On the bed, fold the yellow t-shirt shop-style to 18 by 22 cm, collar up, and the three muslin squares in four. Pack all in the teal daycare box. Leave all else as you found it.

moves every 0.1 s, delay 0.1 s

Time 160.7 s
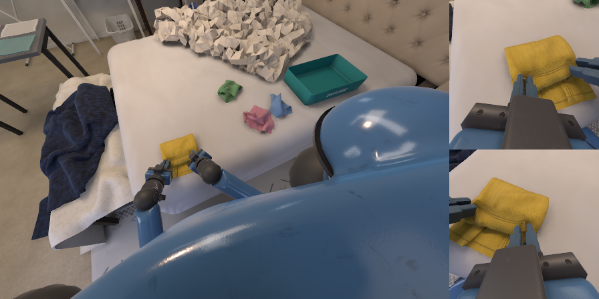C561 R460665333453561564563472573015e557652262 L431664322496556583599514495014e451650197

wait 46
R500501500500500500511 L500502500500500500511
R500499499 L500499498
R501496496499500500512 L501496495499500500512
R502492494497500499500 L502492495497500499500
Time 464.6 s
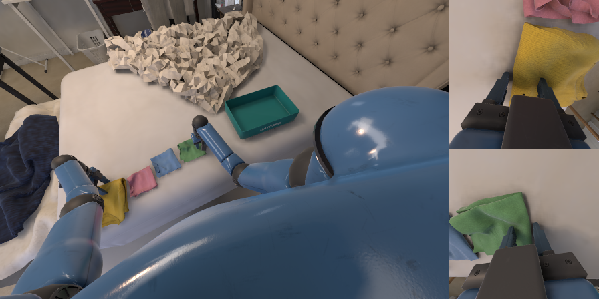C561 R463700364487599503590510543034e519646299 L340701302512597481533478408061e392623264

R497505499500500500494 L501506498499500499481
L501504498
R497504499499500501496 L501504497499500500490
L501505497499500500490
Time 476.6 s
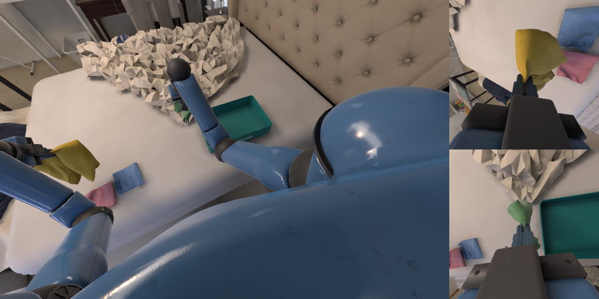C561 R449633386478592533591507541003e502629317 L334627315473587542534549420008e397632255

B501472501
B500483501
hold
hold
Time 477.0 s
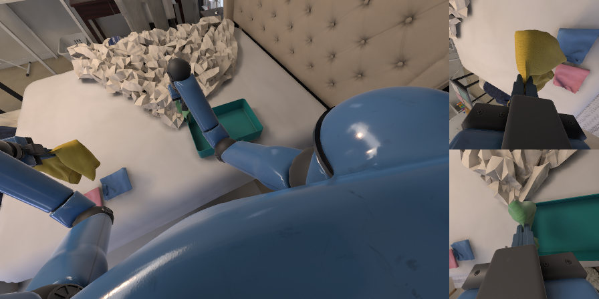C562 R449633386478592533591507541003e501629317 L334627315473587542534549420008e397632255

hold
hold
hold
hold
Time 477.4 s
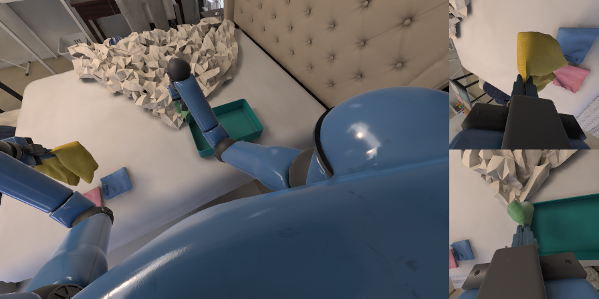C561 R450632386479592533591506541003e503629318 L334628315474587542534549420008e398632256

hold
hold
hold
hold
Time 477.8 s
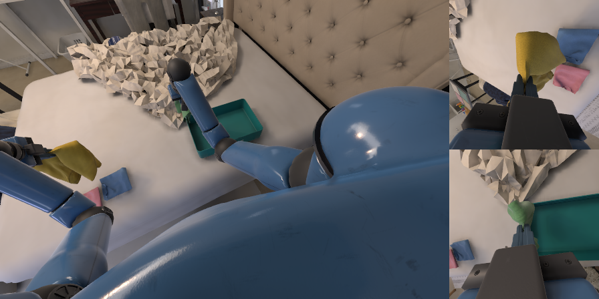C561 R450633386478592533591507541003e502629318 L334628315473587542534549420008e397632256

hold
hold
hold
hold
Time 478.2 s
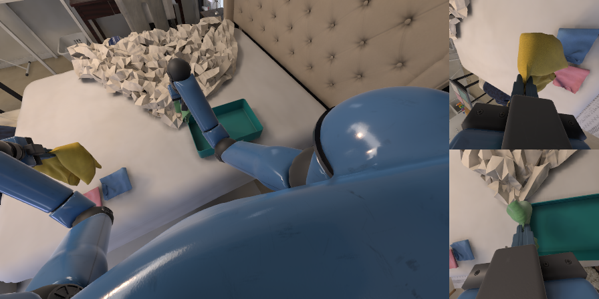C561 R450633386478592533591507541003e502629318 L334628315473587542534549420008e398632256

hold
hold
hold
hold
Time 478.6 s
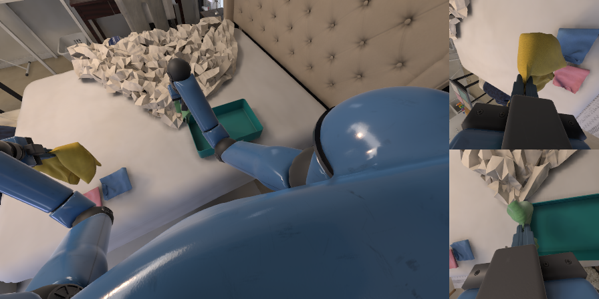C561 R450633386478592533591506541003e502629318 L334628315473587542534549420008e398632256

hold
hold
hold
hold
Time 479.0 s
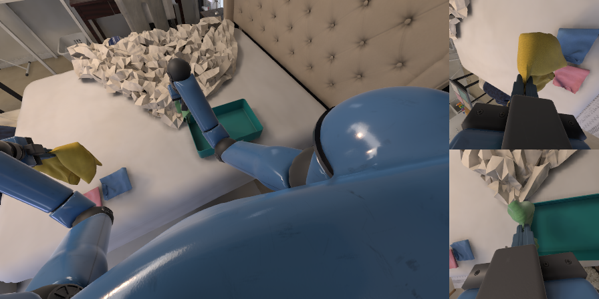C561 R450633386478592533591507541003e502629318 L334628315473587542534549420008e398632256

hold
hold
hold
hold
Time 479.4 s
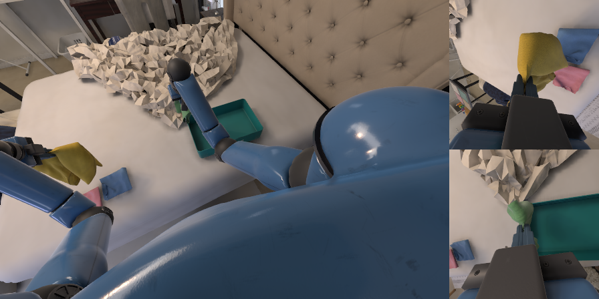C561 R450633386478592533591507541003e502629318 L334628315473587542534549420008e398632256

hold
hold
hold
hold
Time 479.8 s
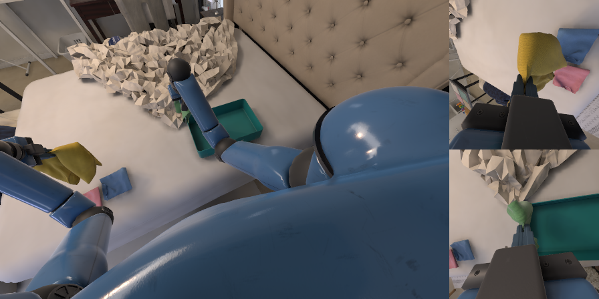C561 R450633386478592533591507541003e502629318 L334628315473587542534549420008e398632256

hold
hold
R503502500
R506505501499500499500
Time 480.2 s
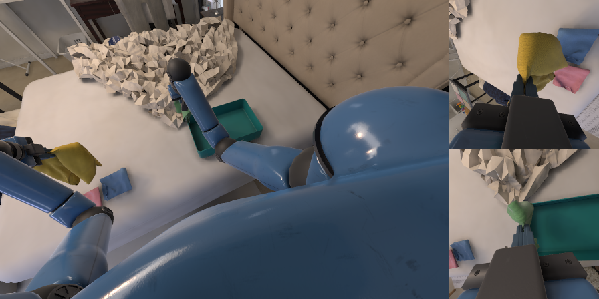C561 R450633386478592533591507541003e502629318 L334628315473587542534549420008e398632256

R510508502497501499500
R514510503497501498500
R516513503496500498500
R516515502496500498500
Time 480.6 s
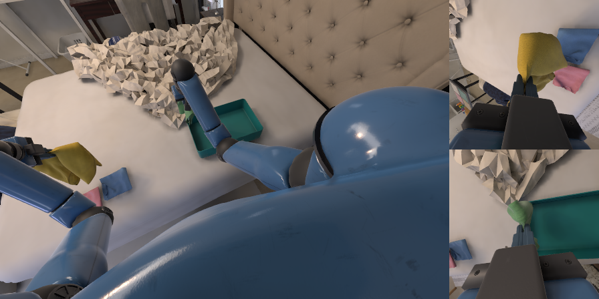C561 R454635387481593530591506540003e504630318 L334628315473587542534549420008e398632256

R514516502496501497500
R512516501496501497500
R507516500496501498500
R504517500496500498500
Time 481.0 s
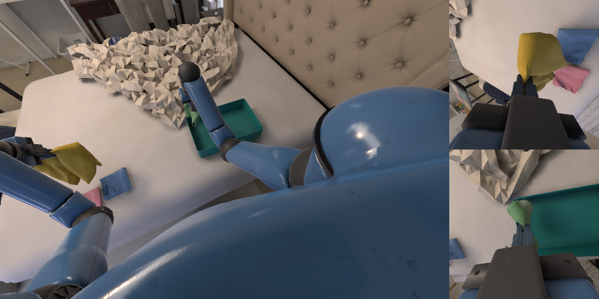C561 R460642388484596524592505539003e507631319 L334628315473587542534549420008e397632256

R502518500497500499500
R500519499497500499500
R499520498496500498500
R498520498496500498500
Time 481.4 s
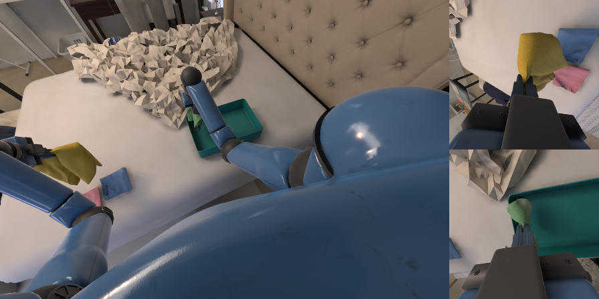C561 R461650388487597519592505539003e508632318 L334628315473587542534549420008e398632256

R498521498496500499500
R499521498497500499500
R500521498497500499500
R500521498497500499500
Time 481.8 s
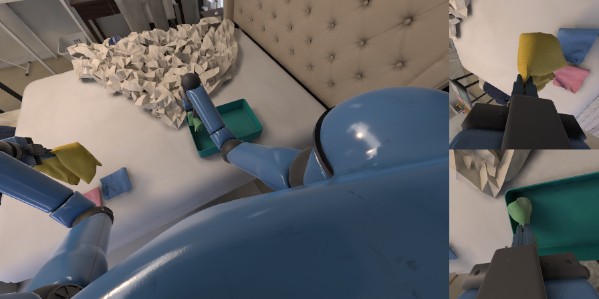C561 R460660387489599513592505538003e509632318 L334628315473587542534549420008e398632256

R500521499497500499500
R501520500
R503520501498500501500
R505520501496500503500
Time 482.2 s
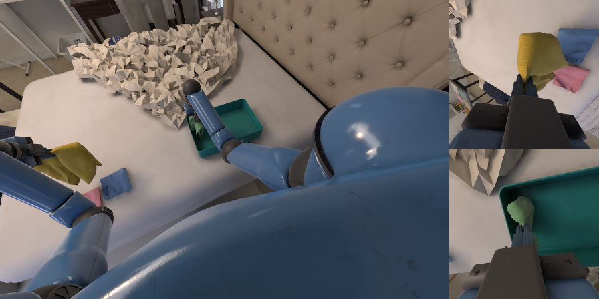C561 R460667386491599509592505538003e509632317 L334628315473587542534549420008e398632256

R507519502496500504500
R508519503496499504500
R509519504496499505500
R509518504497500505500
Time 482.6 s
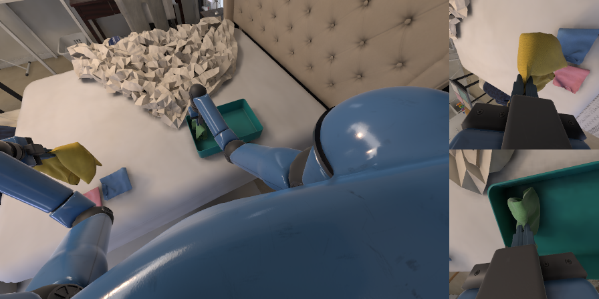C561 R463676387486599503592512538003e512633318 L334628315473587542534549420008e398632256

R510517504497500505500
R510516504497499505500
R511516505497499504500
R513516506498500504500
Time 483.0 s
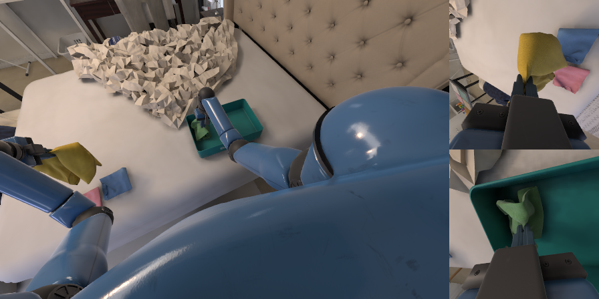C561 R467683389478598498590521538003e516634319 L334628315473587542534549420008e398632256

R513515506498500505500
R514515506498500505500
R514514506498500504500
R514513506498500503500
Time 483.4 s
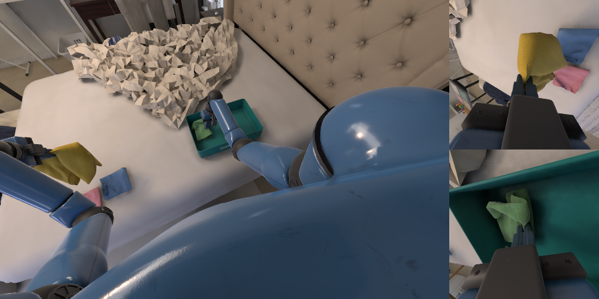C561 R473690392472596495588528538003e520634321 L334628315473587542534549420008e398632256

R514511506499500503500
R512509505499500503500
R509507504
R505504503500500501500
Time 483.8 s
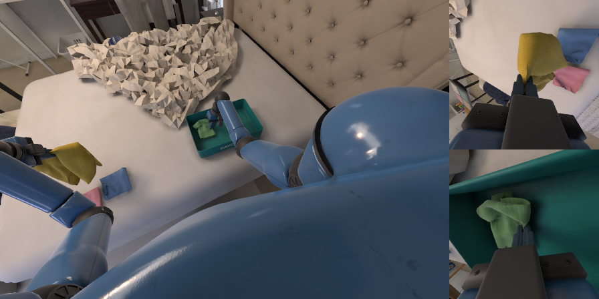C561 R479694394467594492587533537003e524634323 L334628315473587542534549420008e398632256

R503502501
hold
hold
hold
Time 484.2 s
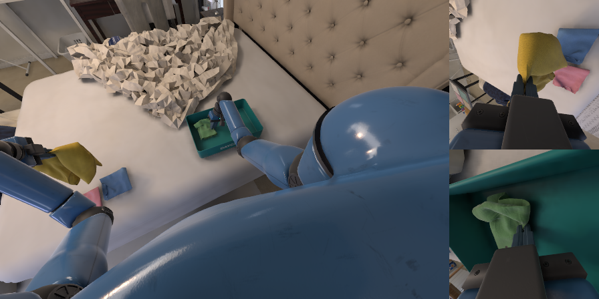C561 R480695395466594492587534537003e524634323 L334628315473587542534549420008e398632256

hold
R499498499
R497494499500499499500
R495488498501499498500
R493482497502500498500
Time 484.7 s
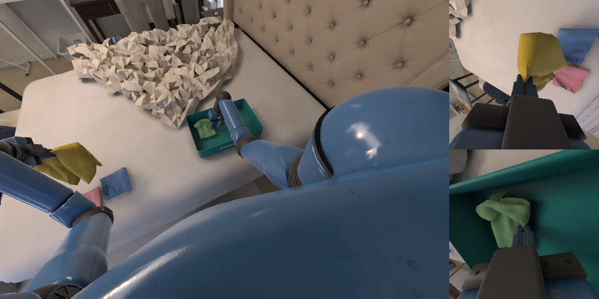C561 R479693394468594492587533538003e524634323 L334628315473587542534549420008e397632256

R491478495502500497500
R490476495503500497500
R490476496503500498500
R489476496503500498500
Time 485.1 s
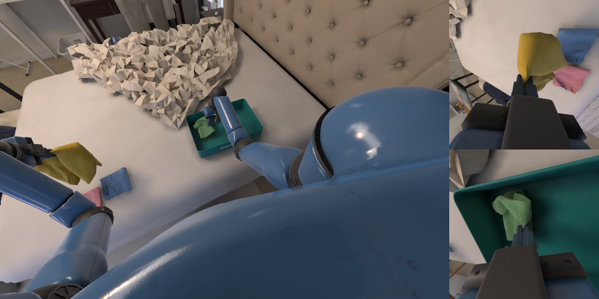C561 R476683393472596497588527539003e522635321 L334628315473587542534549420008e398632256

R489475496504501498500
R490475496504501498500
R490474496504500498500
R490473496506500498500
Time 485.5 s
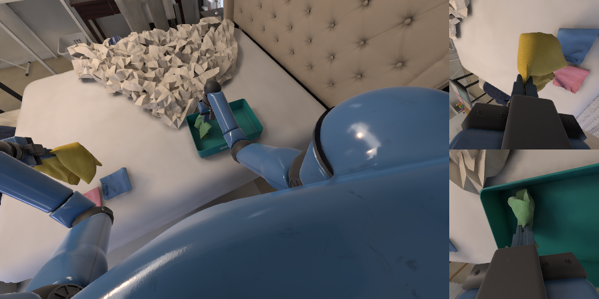C561 R471671391475597502589522539003e519635319 L334628315473587542534549420008e398632256

R490474496506500498500
R490474496506501499500
R489475496506501499500
R488477495506500499500
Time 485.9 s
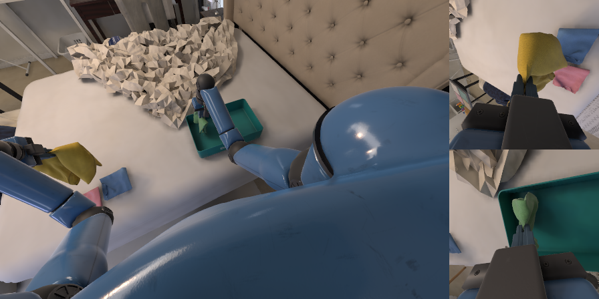C561 R466659389477597512590516540003e516635318 L334628315473587542534549420008e398632256

R487479495505500500500
R485482494504500501500
R482484493504500501500
R478485492503500501500
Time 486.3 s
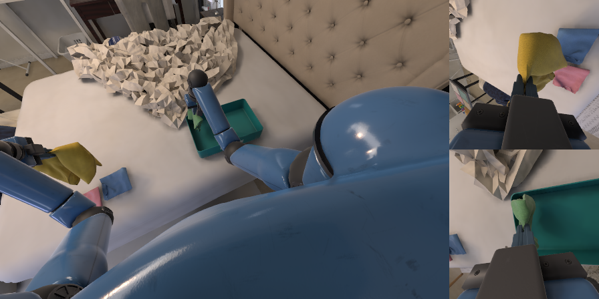C561 R460650387477595519590513541003e512634317 L334628315473587542534549420008e398632256

R476487490502500501500
R476489489502500501500
R476495487
R476500485500500501500
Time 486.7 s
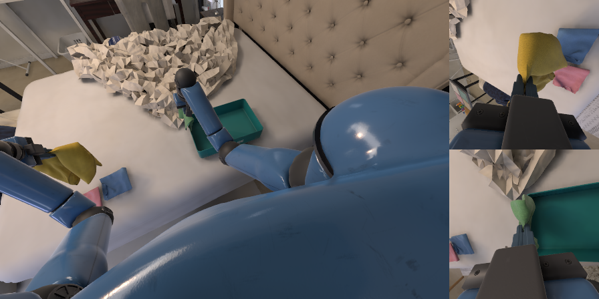C561 R450644382476594522590513542003e506632316 L334628315473587542534549420008e398632256

R476505484498499501500
R476509483497499501500
R480513485496499501500
R487515489495499501500
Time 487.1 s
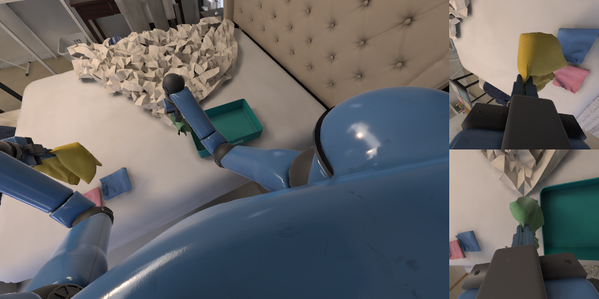C561 R439647375475595519590515542003e502631313 L334628315473587542534549420008e398632256

R495518492495500501500
R501520493495500501500
R504517495495499501500
R504512497496499500500
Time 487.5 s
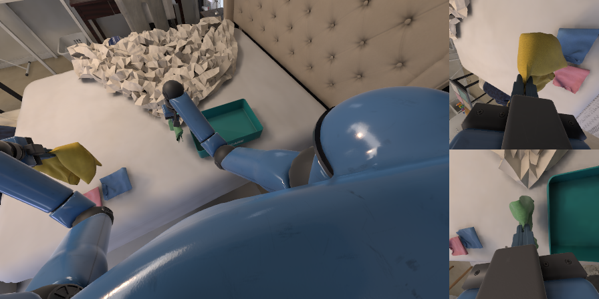C561 R437654372474596512589520541003e502632312 L334628315473587542534549420008e398632256

R502506498
R500502499
hold
hold
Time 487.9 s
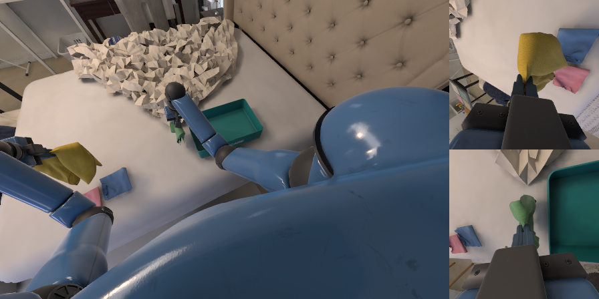C561 R438656371474596509589521541003e503633312 L334628315473587542534549420008e398632256

hold
hold
R501500500
hold
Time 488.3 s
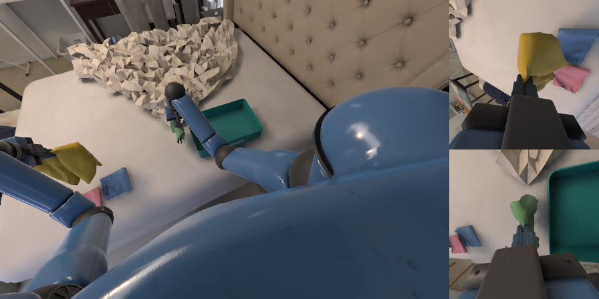C561 R438656371474596509589521541003e503633312 L334628315473587542534549420008e398632256

R501501500
hold
hold
hold
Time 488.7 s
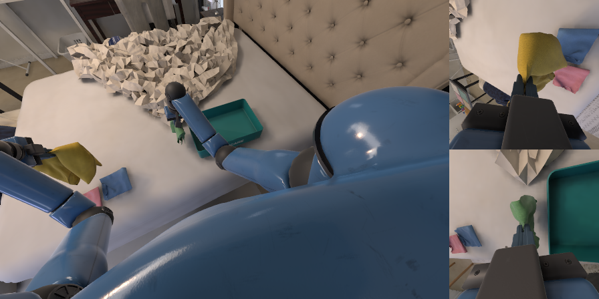C561 R438656371474596509589520541003e503633312 L334628315473587542534549420008e398632256

hold
hold
hold
hold
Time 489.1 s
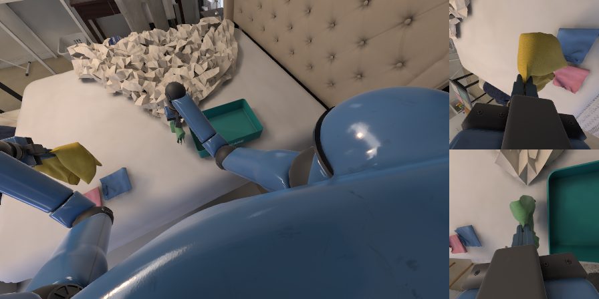C561 R438656371474596509589520541003e503633312 L334628315473587542534549420008e398632256

hold
hold
R502501501
R505501502500500501500
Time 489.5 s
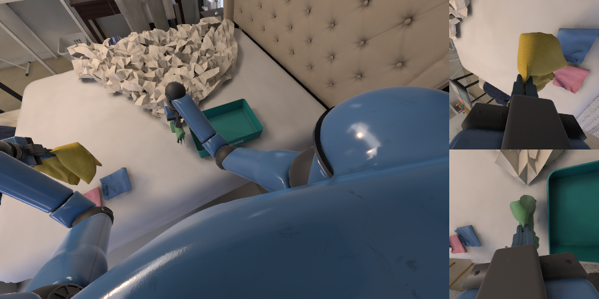C561 R438656371474596509589520541003e503633312 L334628315473587542534549420008e398632256

R509502503499500502500
R513502504498500502500
R515503505498500502500
R515505505498500502500
